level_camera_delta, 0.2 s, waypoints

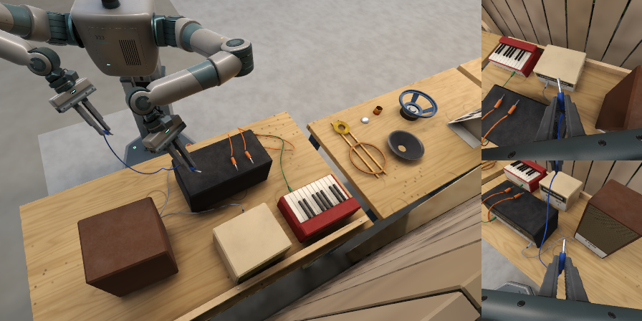R -417 789 607, 48 82 -32, -55 0 -83, 12. L -109 790 472, 48 82 -31, -54 0 -84, 13. Base. Camera 1168, 6 84 54, 100 -8 0

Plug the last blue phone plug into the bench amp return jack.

R500500499500499500488 L500500500500501500487 B500500500
